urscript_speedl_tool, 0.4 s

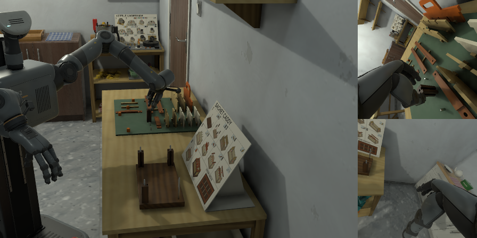R -386 606 996, 0 100 0, 87 0 -49, 96, tips 17 -13 122, 29 106 123, 6 107 125, -18 107 121. L -124 782 1937, -36 93 -7, 16 -1 -99, 36, tips 17 -21 124, 26 -73 125, 6 -72 125, -13 -40 66. Base. Camera 879, 1 40 92, 100 -2 0

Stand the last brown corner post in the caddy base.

speedl(in_tool([0.000, 0.000, 0.000, 0.00, 0.00, 0.00]), a=5) # right
rq_move(0) # right
set_thumb([0.000, 0.000, 0.000]) # right
set_index([0.000, 0.000, 0.000]) # right
set_middle([0.000, 0.000, 0.000]) # right
set_ring([0.000, 0.000, 0.000]) # right
speedl(in_tool([-0.003, -0.009, 0.051, 0.00, 0.00, 0.00]), a=5) # left
rq_move(160) # left
set_thumb([0.000, 0.000, 0.000]) # left
set_index([0.000, 0.000, 0.000]) # left
set_middle([0.000, 0.000, 0.000]) # left
set_ring([0.000, 0.000, 0.000]) # left
set_base([0.000, 0.000, 0.000])
